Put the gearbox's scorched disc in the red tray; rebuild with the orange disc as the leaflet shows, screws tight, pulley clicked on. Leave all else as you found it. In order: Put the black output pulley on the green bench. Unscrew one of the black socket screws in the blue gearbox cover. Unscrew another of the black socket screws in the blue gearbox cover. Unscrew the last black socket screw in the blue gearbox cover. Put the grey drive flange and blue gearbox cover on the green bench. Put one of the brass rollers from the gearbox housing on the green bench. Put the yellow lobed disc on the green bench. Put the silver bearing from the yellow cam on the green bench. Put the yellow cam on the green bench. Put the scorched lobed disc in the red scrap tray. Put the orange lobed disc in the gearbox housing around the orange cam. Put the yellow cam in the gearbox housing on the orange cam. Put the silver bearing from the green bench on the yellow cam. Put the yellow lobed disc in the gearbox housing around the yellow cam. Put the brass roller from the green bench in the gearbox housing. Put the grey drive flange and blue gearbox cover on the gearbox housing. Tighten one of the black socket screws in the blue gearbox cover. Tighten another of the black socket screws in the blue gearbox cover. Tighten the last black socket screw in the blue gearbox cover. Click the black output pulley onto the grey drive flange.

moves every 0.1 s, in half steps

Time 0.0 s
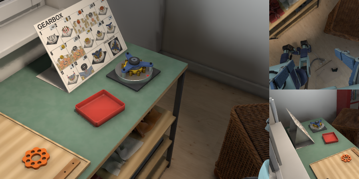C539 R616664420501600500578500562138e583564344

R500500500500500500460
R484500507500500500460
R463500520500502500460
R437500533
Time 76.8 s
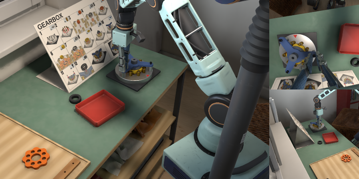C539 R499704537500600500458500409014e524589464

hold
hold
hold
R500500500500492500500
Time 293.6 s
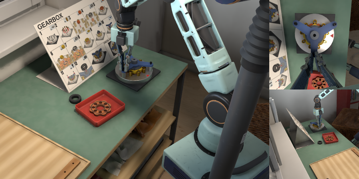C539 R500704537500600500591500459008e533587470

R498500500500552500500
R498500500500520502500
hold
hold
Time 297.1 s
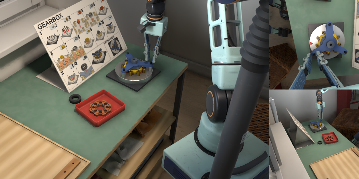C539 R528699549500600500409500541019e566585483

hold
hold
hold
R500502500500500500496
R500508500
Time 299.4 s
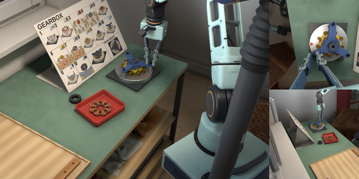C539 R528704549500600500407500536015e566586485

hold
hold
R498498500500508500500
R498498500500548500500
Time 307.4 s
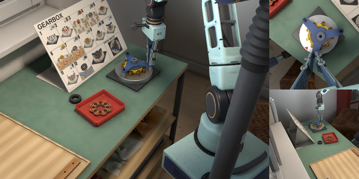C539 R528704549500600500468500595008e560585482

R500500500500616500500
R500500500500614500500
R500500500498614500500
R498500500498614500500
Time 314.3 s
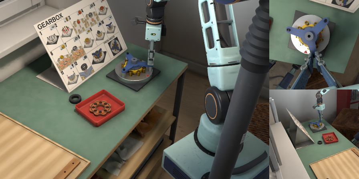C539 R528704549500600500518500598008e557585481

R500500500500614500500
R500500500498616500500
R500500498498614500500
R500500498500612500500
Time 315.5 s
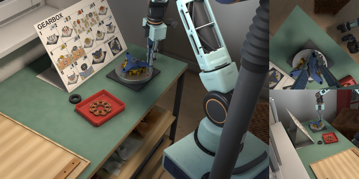C539 R529704549500600500533500406008e538587474

R496500500498614500500
R496500500498614500500
R496500500500612500500
R496500500500608500500
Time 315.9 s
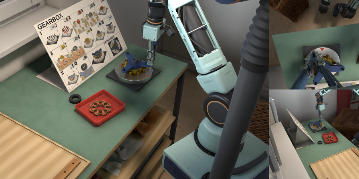C539 R529704549500600500450500413008e531589472

R496500500500572500500
hold
R496500502
hold
R500500500500500500500
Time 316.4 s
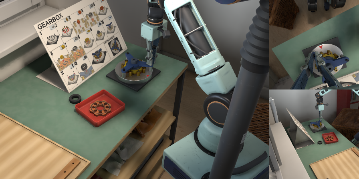C539 R529704549500600500433500426008e528591472

hold
hold
hold
R500500500500500500514
R500500500500500500506
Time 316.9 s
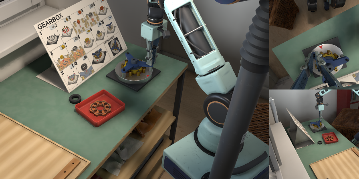C539 R529704549500600500432500426013e528591471

hold
hold
R500500500500498500500
R498500500500468500500
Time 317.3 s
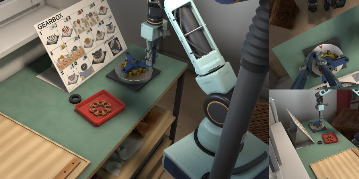C539 R529704549500600500435500424014e528591471

R496500502500422500500
R498500502502394500500
R500500500502388500500
R500498498500384500500
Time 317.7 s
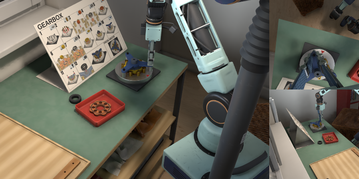C539 R528704549500600500508500400014e534588473

R502500500500384500500
R500500500500384500500
R500500500500386500500
R500500500500386500500
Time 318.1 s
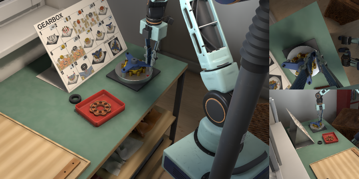C539 R528704549500600500582500442014e541586475

R500500500500384500500
R500498500500386500500
R500498500500386502500
R500500500500386502500
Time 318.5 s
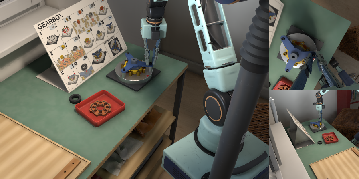C539 R528704549500600500597500525014e548585478

R500502500500384500500
R500500500500386500500
R502500500500386500500
R502500500500386500500
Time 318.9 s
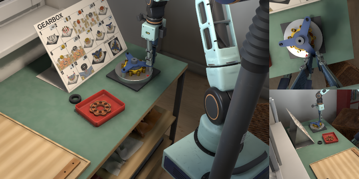C539 R528704549500600500552500585014e555585480

R500500498500386500500
R500500500500386500500
R500500500500384500500
R500500500500386500500
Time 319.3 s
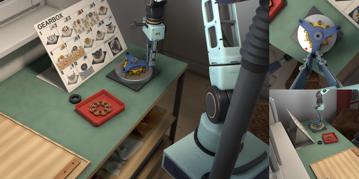C539 R528704549500600500458501591014e561586483

R500500500500386500500
R500500500500384502500
R500500500500388502500
R500500498500416500500
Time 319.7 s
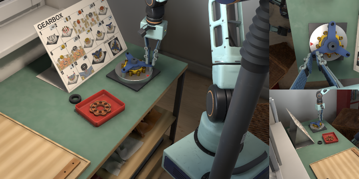C539 R528703549500600500404500530014e567587485

R500500500500462500485
R500500500500492500500
hold
hold
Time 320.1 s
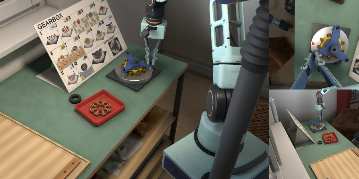C539 R528703549500600500402500521008e569587486

hold
R500502500500530500500
R500502500500576500500
R498502500500606500500
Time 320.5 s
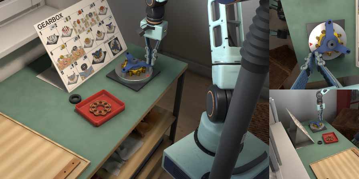C539 R528703549500600500417500556008e567587485

R498502500500616500500
R498502500500614500500
R498502500500612500500
R498502500500614500500
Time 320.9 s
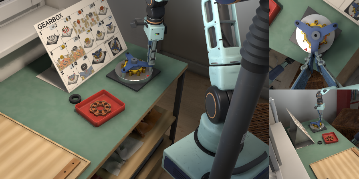C539 R528703549500600500489500599008e560585482

R498502500498616500500
R498502500498616500500
R498502500500614500500
R498502500500614500500
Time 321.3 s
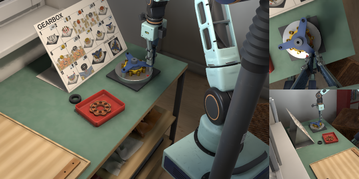C539 R528703549500600500561500579008e554585480

R498502500498614500500
R498502500498614500500
R498502500500614500500
R498502500500614500500
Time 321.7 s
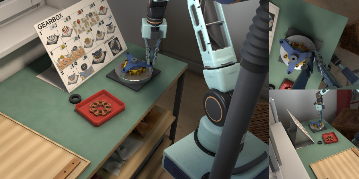C539 R529703549500600500600500493008e547585477

R498502500498614500500
R498502500498614500500
R498502500500616500500
R496502500500614500500
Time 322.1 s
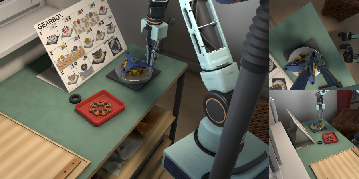C539 R529703549500600500559500419008e541586475

R496502500500612500500
R496502500498614500500
R496502500498614500500
R496502500500616500500
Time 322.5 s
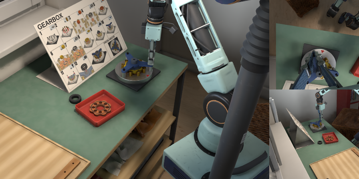C539 R529703549500600500486500401008e534588473

R496502500500614500500
R496502500500584500500
R496502500500536500500
R496502500500508500500
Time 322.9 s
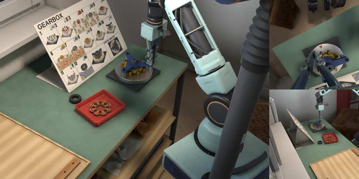C539 R529703549500600500432500426008e529590471

hold
R500500500500500500500
hold
hold
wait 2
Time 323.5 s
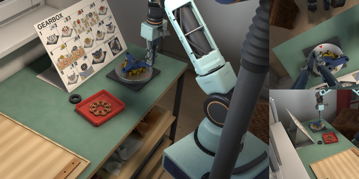C539 R529703549500600500432500427008e528590471

R500500500500500500515
R500500500500500500507
hold
hold
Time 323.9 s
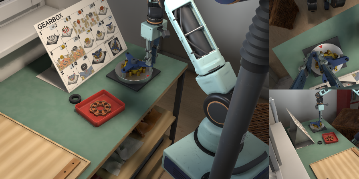C539 R529703549500600500432500427015e528590471

hold
hold
R498500500500476500500
R498502500500430500500
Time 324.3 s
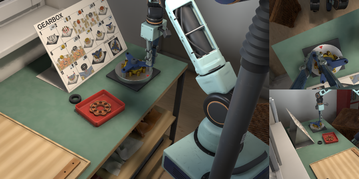C539 R528704549500600500438500422015e529590471

R498502502500398500500
R500500502500388500500
R500498500500386500500
R500500498500386500500
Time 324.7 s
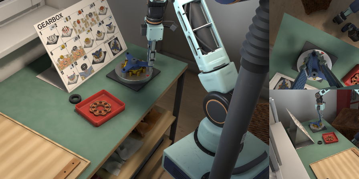C539 R528704549500600500525500403015e536588474

R500500500500386500500
R500500500502386502500
R500500500500386502500
R500500500500386500500
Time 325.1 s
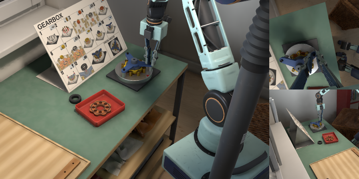C539 R528704549500600500590500457015e543586476

R500498500500386500500
R502498498500386500500
R502500500500386500500
R500502500500384500500
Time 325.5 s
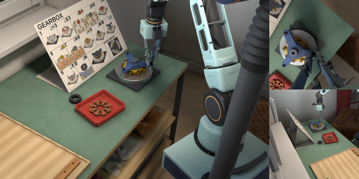C539 R528704549500600500591500542015e550585478

R500500500500386500500
R500500500500386500500
R500500500500388502500
R500500500500384502500
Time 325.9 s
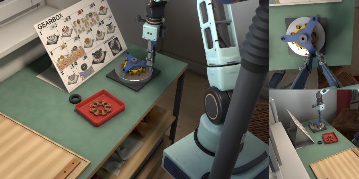C539 R528704549500600500527500596015e556585481

R500500500500386500500
R500500500500384500500
R500502500500384500500
R500500500502386500500
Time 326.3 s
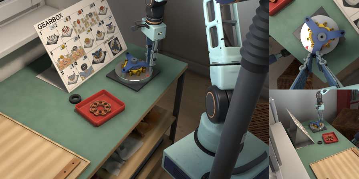C539 R528704549500600500443500582015e562586484

R500500500500386500500
R500500498500384500500
R500500500500406502500
R500500500500454500500
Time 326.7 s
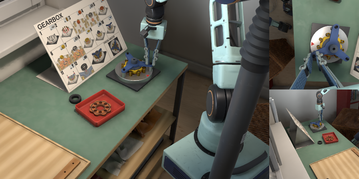C539 R528703549500600500403500522015e569587486

R500500500500488500485
R500500500
hold
hold
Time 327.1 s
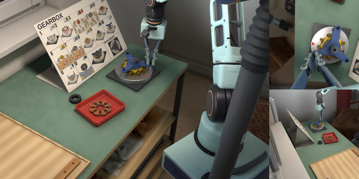C539 R528704549500600500402500520008e569587486

hold
hold
R500500500500524500500
R500500500500570500500
R498500500500602500500
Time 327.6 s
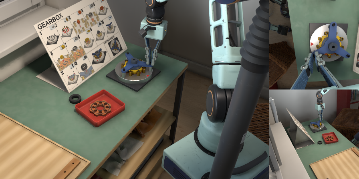C539 R528704549500600500410500544008e567587485

R500500500500614500500
R500500500500618498500
R500500500500618498500
R500500500500616500500
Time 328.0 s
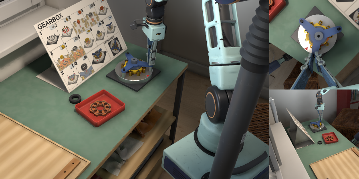C539 R528704549500600500466500594008e560585482

R500500500500618500500
R500500500498616500500
R500500500498616500500
R500500498500616500500
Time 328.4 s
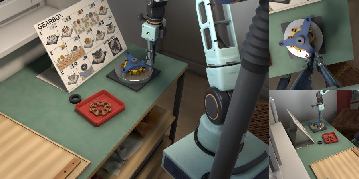C539 R528704549499600500561501580008e554585480

R500500498500616498500
R498500498498616498500
R498500498498618500500
R498500498500616500500
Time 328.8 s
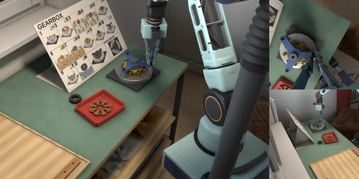C539 R528704549500600500600500503008e547585478

R498500498500616500500
R498500498498618500500
R498500498498616500500
R496500498500614500500
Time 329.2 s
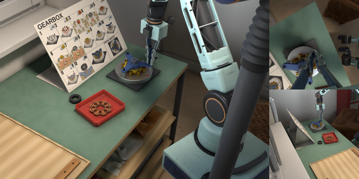C539 R529704549500600500565500424008e541586475

R496500498500616500500
R496500500500618500500
R496500500500616500500
R496500500500594500500
